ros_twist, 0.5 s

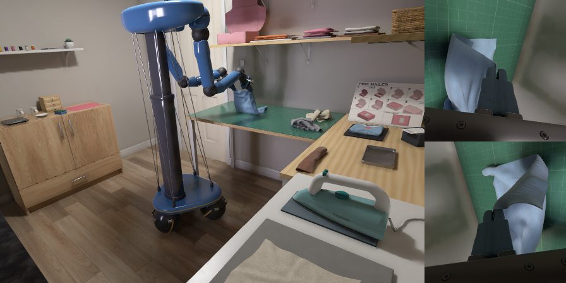R 587 -266 1014, 69 0 -72, -72 -1 -69, 2. L 587 -95 1013, 69 0 -72, 72 0 69, 2. Base. Camera -1194 -1401 1380, 70 62 -36, 65 -76 -6

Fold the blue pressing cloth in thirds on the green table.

right_twist: {linear: {x: -0.104, y: 0.013, z: -0.131}, angular: {x: 0.00, y: 0.35, z: 0.00}}
right_gripper: {position: 0.000}
left_twist: {linear: {x: -0.103, y: 0.013, z: -0.130}, angular: {x: 0.00, y: 0.35, z: 0.00}}
left_gripper: {position: 0.002}
cmd_vel: {linear: {x: 0.000, y: 0.000}, angular: {z: 0.000}}
